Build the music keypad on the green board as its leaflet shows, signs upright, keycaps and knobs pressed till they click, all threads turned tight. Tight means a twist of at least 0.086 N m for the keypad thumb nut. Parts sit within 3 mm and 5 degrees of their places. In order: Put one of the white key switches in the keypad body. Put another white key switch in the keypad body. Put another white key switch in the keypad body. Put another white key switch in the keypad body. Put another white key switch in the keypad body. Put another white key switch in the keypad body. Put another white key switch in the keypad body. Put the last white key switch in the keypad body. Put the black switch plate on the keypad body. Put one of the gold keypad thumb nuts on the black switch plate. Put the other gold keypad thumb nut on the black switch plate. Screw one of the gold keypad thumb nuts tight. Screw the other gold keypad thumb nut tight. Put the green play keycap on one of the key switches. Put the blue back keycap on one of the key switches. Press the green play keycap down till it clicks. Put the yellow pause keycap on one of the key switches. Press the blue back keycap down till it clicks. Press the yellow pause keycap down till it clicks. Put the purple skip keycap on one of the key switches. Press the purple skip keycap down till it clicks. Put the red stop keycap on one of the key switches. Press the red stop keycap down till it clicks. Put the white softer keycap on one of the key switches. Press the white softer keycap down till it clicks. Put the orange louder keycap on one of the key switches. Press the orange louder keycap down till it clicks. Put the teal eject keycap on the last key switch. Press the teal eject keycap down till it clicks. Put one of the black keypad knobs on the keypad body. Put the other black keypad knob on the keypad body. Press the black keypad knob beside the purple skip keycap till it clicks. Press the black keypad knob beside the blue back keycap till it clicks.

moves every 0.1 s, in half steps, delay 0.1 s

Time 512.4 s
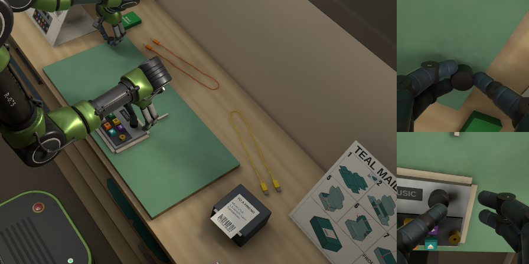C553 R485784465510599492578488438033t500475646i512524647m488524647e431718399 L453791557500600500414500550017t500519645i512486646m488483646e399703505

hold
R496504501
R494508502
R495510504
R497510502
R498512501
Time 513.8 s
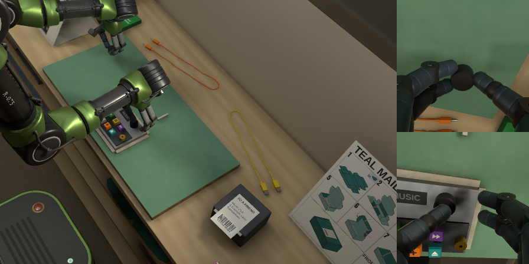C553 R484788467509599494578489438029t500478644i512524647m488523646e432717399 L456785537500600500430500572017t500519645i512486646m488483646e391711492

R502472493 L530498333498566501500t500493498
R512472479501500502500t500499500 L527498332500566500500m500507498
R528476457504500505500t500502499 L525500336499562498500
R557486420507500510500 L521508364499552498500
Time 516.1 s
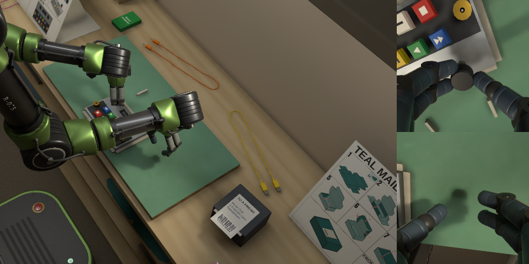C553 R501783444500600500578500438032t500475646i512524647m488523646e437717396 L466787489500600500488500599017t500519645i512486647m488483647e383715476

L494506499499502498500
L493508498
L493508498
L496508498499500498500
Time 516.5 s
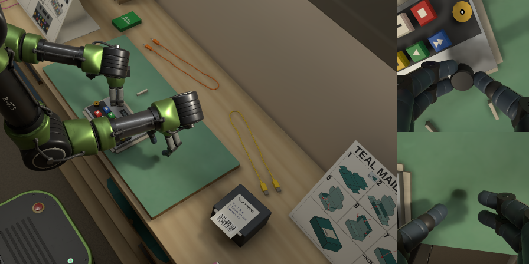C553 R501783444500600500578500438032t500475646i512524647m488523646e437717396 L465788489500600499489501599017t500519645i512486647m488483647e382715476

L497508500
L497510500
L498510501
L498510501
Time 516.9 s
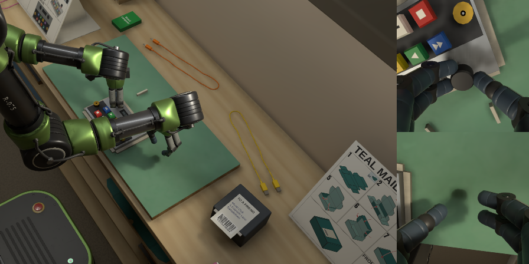C553 R501783444500600500578500438032t500475646i512524647m488523646e437717396 L465790489501600499489501599017t500519645i512486646m488483647e382715476

L498508501
L497506500
L497504500
hold
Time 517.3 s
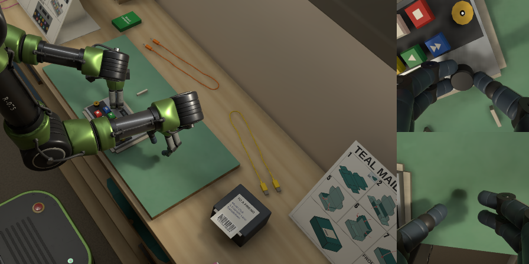C553 R501783444500600500578500438032t500475646i512524647m488523646e437717396 L465791489501600499489501599017t500519645i512486647m488483647e383715476

Lt500494498i500504499m500506498
Li500505499
Lt500493498m500507498
Lt500494498i500504499m500506498
L497500500t500498499i500502499m500502499
L497498500t500501500i500499500m500499500
Lt500502500i500498500m500498500
Lt500503500i500496500m500497500
L498496501t500504500i500495500m500496500
Lt500505500i500491500m500494500
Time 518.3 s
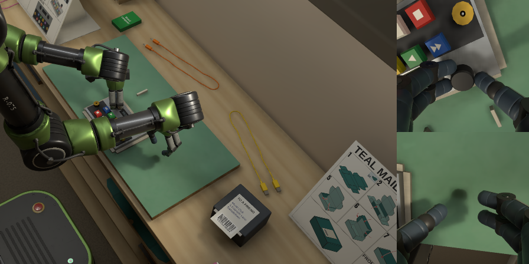C553 R501783444500600500578500438032t500475646i512524647m488523646e437717396 L465791489501600499489501599022t500522645i512483647m488481646e382715476

L499488498t500502500i500493500
L499480498t500501500i500496500m500497500
L499472496m500499500
L498470491
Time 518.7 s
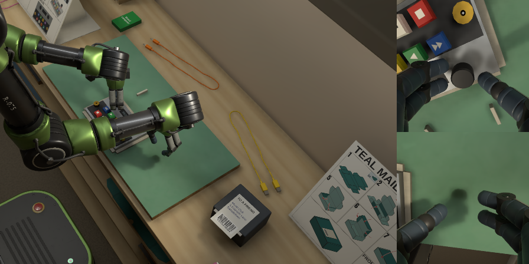C553 R501783444500600500578500438032t500475646i512524647m488523646e437717396 L465789489501600499489501599032t500525645i512476647m488476646e382715476

L501472482493500500500
L503480470484500499500
L503486468482500499500
L503490470484500499500
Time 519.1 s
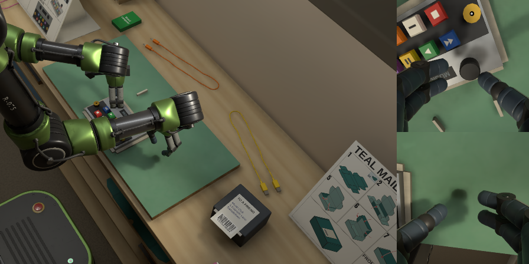C553 R501783444500600500578500438032t500475646i512524647m488523646e437717396 L465785486501600495489505599032t500525645i512476647m488476646e382715476

L501494482490500500500
L500496490
hold
hold
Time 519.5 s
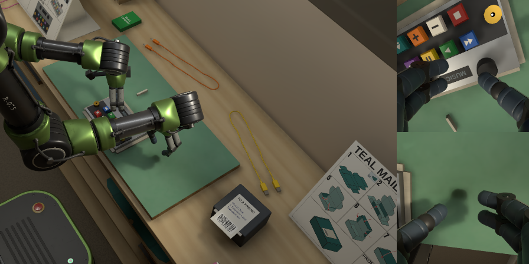C553 R501783444500600500578500438032t500475646i512524647m488523646e437717396 L466784482501599488489512599032t500525645i512476647m488476646e382715476

L496504505
L496508508
L496512508
L498510504
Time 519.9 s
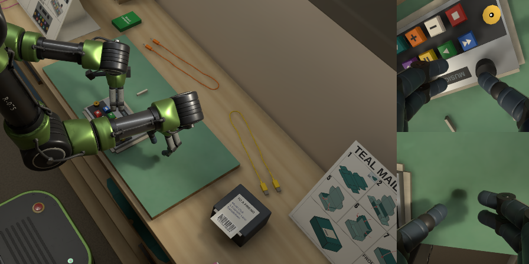C553 R501783444500600500578500438032t500475646i512524647m488523646e437717396 L466785483501599488489512599032t500525645i512476647m488476646e382715476

L498512501
L497514500
L497520500
L497524500
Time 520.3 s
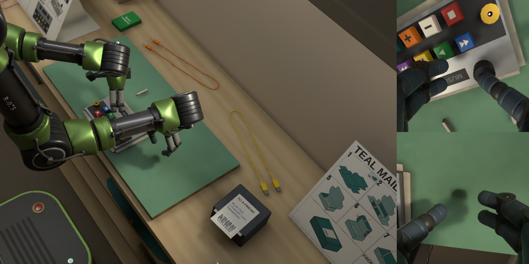C553 R501783444500600500578500438032t500475646i512524647m488523646e437717396 L466787483501599489489511599030t500524645i512476647m488476646e382715477

L496524498
L496520498497500500500
L498504497t500503502
L496488495t500504503
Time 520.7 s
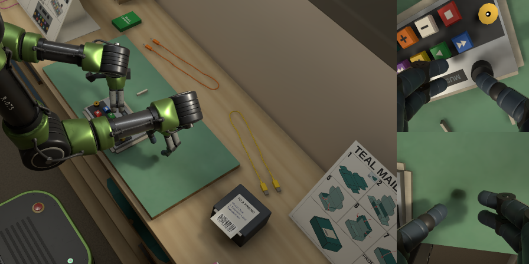C553 R501783444500600500578500438032t500475646i512524647m488523646e437717396 L466788484501599489489511599029t500523644i512476647m488476646e383714476

L498478497t500504503
L496470501t500504502
L482458516502500499500t500501500
L466452538504500499500t500499499
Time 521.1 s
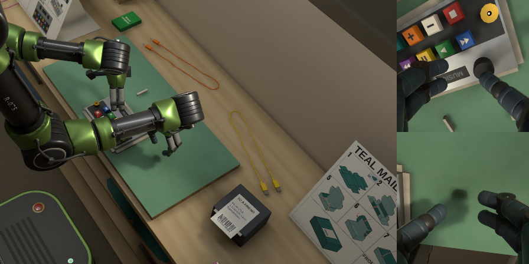C553 R501783444500600500578500438032t500475646i512524647m488523646e437717396 L466784483501599488489512599033t500527647i512476647m488476646e382715477

L440462573507500500500t500498499
L416480605511500502500
L401494624514500502500
L399500628514500502500
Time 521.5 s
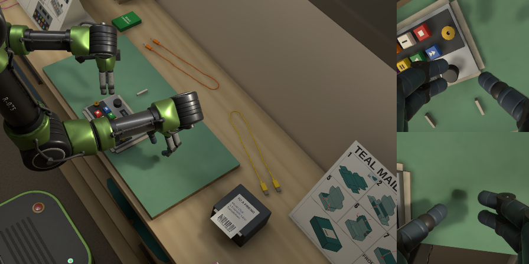C553 R501783444500600500578500438032t500475646i512524647m488523646e437717396 L456779496501600493489507599032t500525646i512476647m488476646e373717478

L415502606511500502500
L436502578510500503500
L462500543
L483498520506500501500
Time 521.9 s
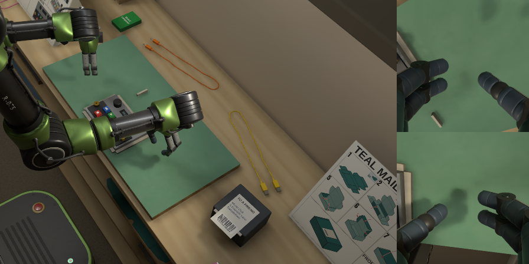C553 R501783444500600500578500438032t500475646i512524647m488523646e437717396 L442779515500600499489501599032t500525646i512476647m488476646e360718479

L494500505
hold
hold
hold
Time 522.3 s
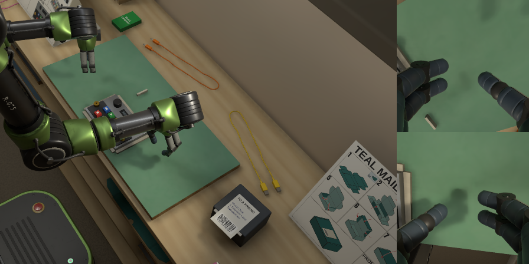C553 R501783444500600500578500438032t500475646i512524647m488523646e437717396 L441779515500600500489500599032t500525646i512476647m488476646e359718479

R497498500
hold
hold
hold
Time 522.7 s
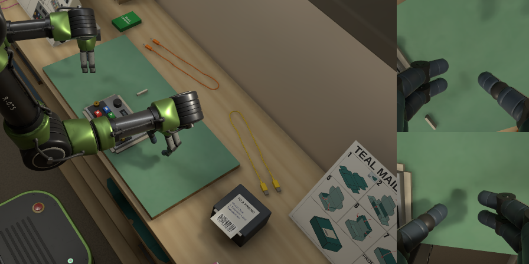C553 R501783444500600500578500438032t500475646i512524647m488523646e437717396 L441779515500600500489500599032t500525646i512476647m488476646e359718479

hold
hold
hold
hold
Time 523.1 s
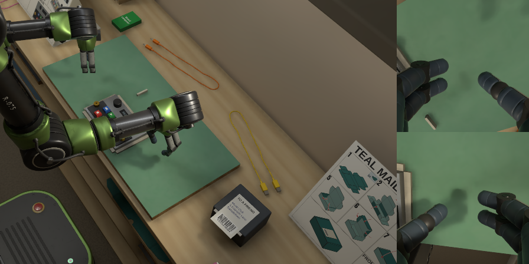C553 R501783444500600500578500438032t500475646i512524647m488523646e437717396 L441779515500600500489500599032t500525646i512476647m488476646e359718479

done
